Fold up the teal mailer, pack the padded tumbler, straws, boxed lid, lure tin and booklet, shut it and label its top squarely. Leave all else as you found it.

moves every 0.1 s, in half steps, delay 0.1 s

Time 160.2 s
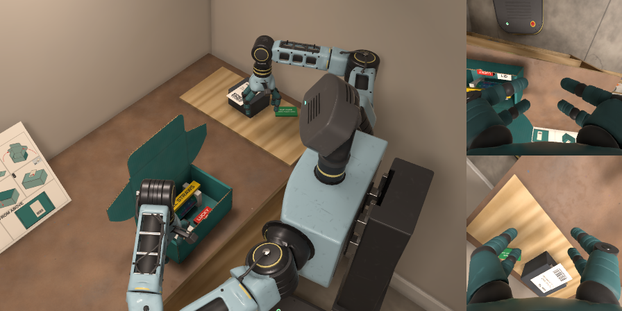C548 R527786564502599490401500484079t519452631i519548631m481548632r481452631e599730544 L460764411500600500451500413041t519529613i519471613m481472613r481528612e462731338

B508516474
B505509486
hold
hold
hold
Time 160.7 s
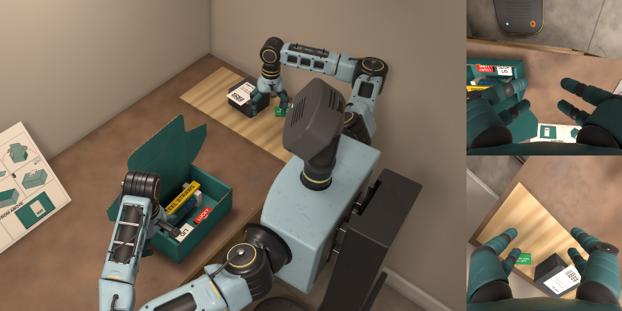C548 R532785562501599490400500492079t519452631i519548631m481548632r481452631e602730536 L453764416500600500444500417041t519529613i519471613m481472613r481528612e449731343

hold
hold
hold
R520498531503502501500t500498500i500502500m500502500r500498500
R542498566506504500500t500496500i500505500m500505500r500495500
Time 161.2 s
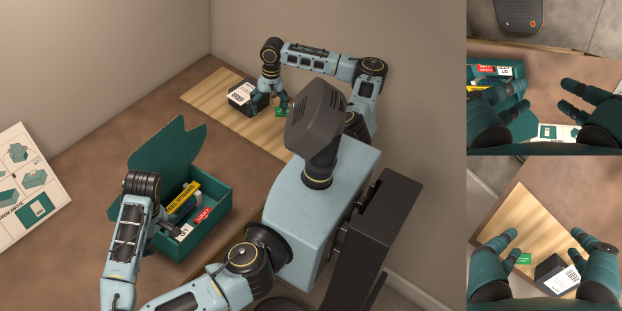C548 R532786563501599489400500492079t519452631i519548631m481548632r481452631e602730536 L453764416500600500444500417041t519529613i519471613m481472613r481528612e449731343

R561498598508504499500t500496500
R568498608510504499500t500495500i500506500m500506500r500494500
R569498612511504501500
R569500612513506500500t500495500i500505500m500505500r500495500
R568510608513506500500
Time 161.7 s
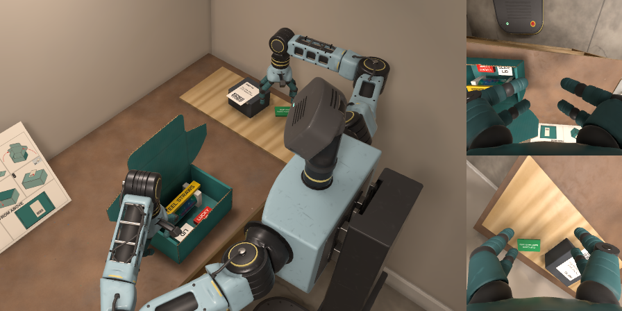C548 R542786579500600493400500494091t519446631i519554631m481554632r481446631e602729536 L453764416500600500444500417041t519529613i519471613m481472613r481528612e449731343

R563528600
R550558577508504499500
R533586552
R519606527506502498500
R510610512
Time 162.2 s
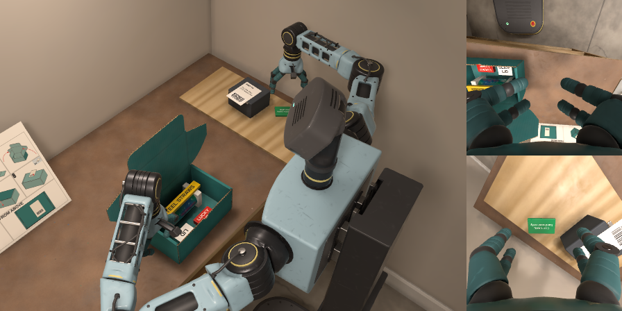C548 R552793597499600498400499497098t519443631i519557631m481557632r481443631e599732537 L453764416500600500444500417041t519529613i519471613m481472613r481528612e449731343

R505582503
R502548499
R501518497
hold
hold
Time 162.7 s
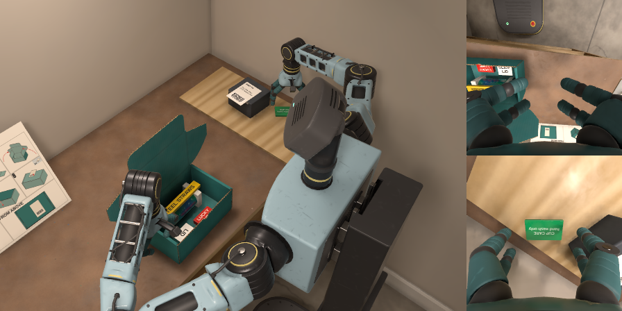C548 R554807599500600499400500497098t519443631i519557631m481557632r481443631e596737537 L453764416500600500444500417041t519529613i519471613m481472613r481528612e449731343

hold
hold
hold
hold
R499498496
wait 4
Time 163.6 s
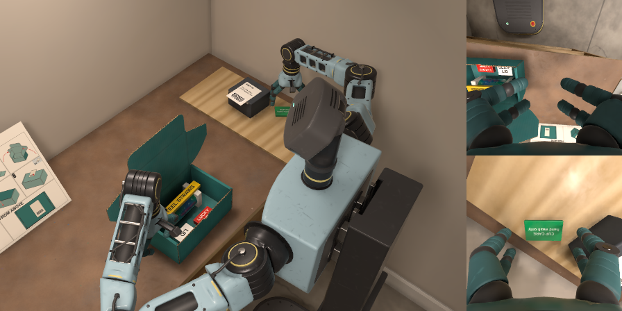C548 R553808599500600500400500497098t519443631i519557631m481557632r481443631e596737537 L453764416500600500444500417041t519529613i519471613m481472613r481528612e449731343

R504522499
R504544501
R504558501500502500500
R502560499
R501556497
R501550497
